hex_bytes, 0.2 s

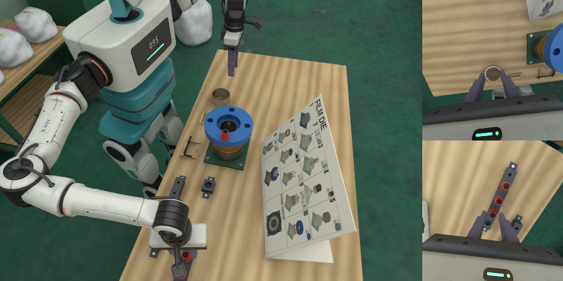R -91 760 198, 0 100 0, -100 0 0, 39. L 67 636 845, 0 100 0, -25 0 -97, 46. Base. Camera 824, -2 79 61, 100 3 0

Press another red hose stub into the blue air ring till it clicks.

7FD80B8E2800800800B2C800800800800800800A4E800800800
